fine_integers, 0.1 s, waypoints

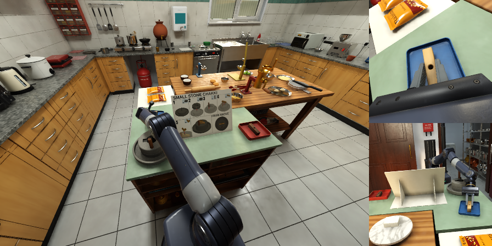R 846 88 35, 69 -34 -64, -45 -89 -1, 23. Base. Head -20 42. Camera 21 126 656, 70 -25 -67, -34 -94 0
84589,8812,3541,26090,-6227,12269,2318,0,0,0,-3480,7335

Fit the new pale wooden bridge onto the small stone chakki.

83990,10093,7541,26415,-4243,13401,0,11,49,-3,-3428,7331
